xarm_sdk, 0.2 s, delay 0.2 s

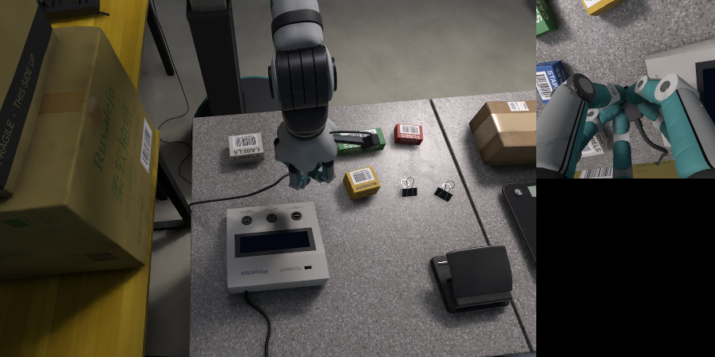R 96 -708 119, 13 4 -99, -93 -34 -13, 16, tips 0 -13 143, 12 -4 142, 14 13 145, -13 10 144, -11 -4 142. Camera 0 -1020 683, 3 47 -88, 100 -9 -1
arm.set_servo_cartesian([95.8, -708.4, 118.7, -172.4, -0.2, -70.1])
arm.set_gripper_position(87)
arm.move_thumb(0.0, -12.6, 143.4)
arm.move_index(12.1, -4.2, 142.2)
arm.move_middle(14.1, 13.4, 145.3)
arm.move_ring(-13.1, 9.7, 144.0)
arm.move_little(-11.2, -3.9, 142.2)

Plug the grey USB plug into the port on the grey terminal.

arm.set_servo_cartesian([105.7, -728.5, 127.7, -179.1, -0.4, -54.5])
arm.set_gripper_position(21)
arm.move_thumb(0.0, -15.2, 145.2)
arm.move_index(14.9, -5.2, 144.4)
arm.move_middle(8.9, 13.3, 144.5)
arm.move_ring(-9.2, 12.3, 144.1)
arm.move_little(-14.8, -4.9, 144.4)
